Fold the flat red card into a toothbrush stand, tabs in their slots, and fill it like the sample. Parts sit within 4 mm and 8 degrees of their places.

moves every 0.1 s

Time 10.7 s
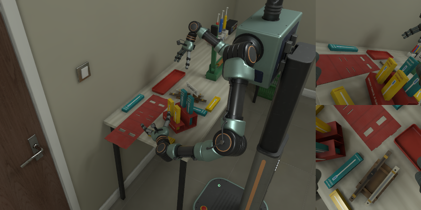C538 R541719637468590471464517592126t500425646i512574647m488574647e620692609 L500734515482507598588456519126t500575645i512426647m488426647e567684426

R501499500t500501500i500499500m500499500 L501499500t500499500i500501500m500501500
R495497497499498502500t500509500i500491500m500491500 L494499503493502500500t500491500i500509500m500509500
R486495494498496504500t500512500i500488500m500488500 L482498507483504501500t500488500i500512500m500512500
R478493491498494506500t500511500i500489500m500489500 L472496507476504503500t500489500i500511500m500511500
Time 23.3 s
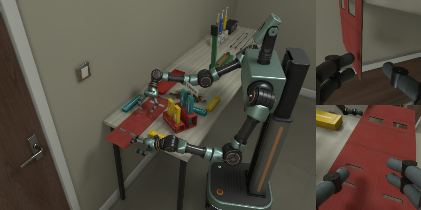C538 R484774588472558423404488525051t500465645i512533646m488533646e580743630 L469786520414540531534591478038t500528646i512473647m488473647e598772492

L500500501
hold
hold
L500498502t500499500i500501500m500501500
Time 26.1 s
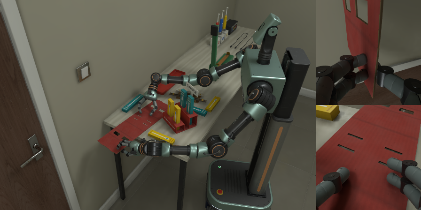C538 R483781589472558423404488525051t500465645i512533646m488533646e579742631 L450786517417539541530592474000t500509645i512491646m488494646e578761496

R502508500
R502509501t500501500
R502511501
R502512501
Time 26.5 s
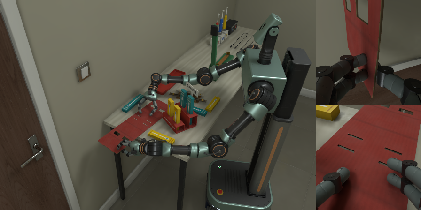C538 R483781589472557423404487525050t500466645i512533646m488533646e578741632 L450785517417539540530592474000t500509645i512491646m488494646e578761496

Rm500500501
R501513501
Rt500500501
Rm500500501
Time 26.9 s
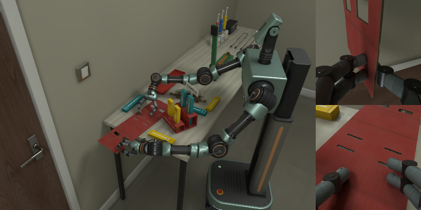C538 R483781589472557422404487525051t500465645i512533646m488533646e578740632 L450785517417539540530592474000t500509645i512491646m488494646e578761496

R502513500t500501501
hold
L500499501499501500500
R502513500 L501491501495501505500
L503482501490501511500
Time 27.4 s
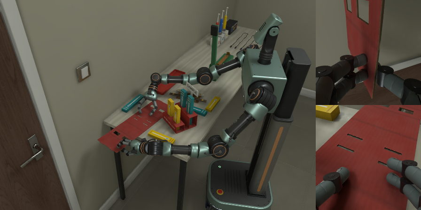C538 R483781589472557422404487525051t500465646i512533646m488532646e578740632 L450783517415536539525592470000t500509645i512492646m488494646e578762496

Rt500502500m500501501 L504475502485502520500
L505471504482503527500
L505474505484503527500
L505479506486504523500
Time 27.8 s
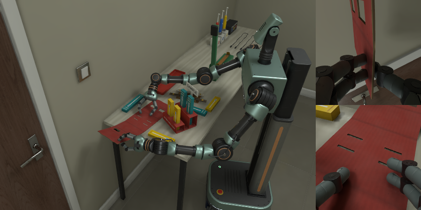C538 R483781589472557422404487525050t500466645i512533646m488533647e578740632 L452772518408513537492586449000t500508645i512492646m488494646e584766495

L504483505488504519500
L505484506488504518500
L505484506488505518500
L506484507487506519500t500478488i500519490
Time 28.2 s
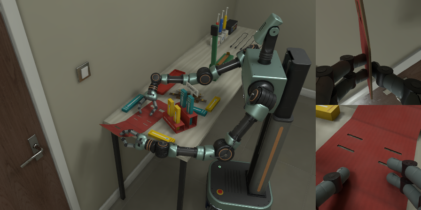C538 R483781589472557422404487525050t500465645i512533646m488533647e578740632 L454765521410496543467570437000t500507644i512491646m488494646e586767495

L506484507486506519500
L508482510483508522500
L510480512479509525500
Rm500501500 L512480515475507526500
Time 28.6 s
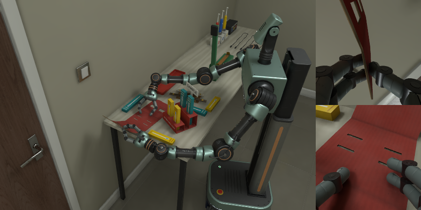C538 R483781589472557422404487525050t500466645i512533646m488533647e578740632 L458756525419480556441537428000t500507644i512490647m488494646e585766494

L514482517472503524500
L515484518471500524500t500480489i500522489
Rt500502501 L515487519471500524500
L516490519471500524500
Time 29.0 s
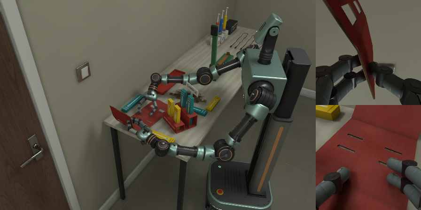C538 R483781589473557422404487524050t500466645i512533646m488533646e578740632 L465750533427479565437483424000t500507644i512489647m488495646e586766493

Rm500501501 L515492519471500523500
L515494519471499524500
L515497518471499524500i500524488m500513493
L514499517472500524500
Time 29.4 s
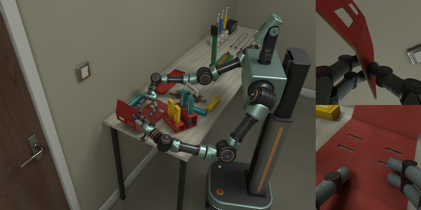C538 R483781589473557422404487524050t500466646i512533646m488533647e578740632 L471748541433484573452435441000t500507644i512489647m488495645e588768493

L513501517472500524500
L513503516472500523500
L513505516473500522500
Rt500501500 L512506515474500522500
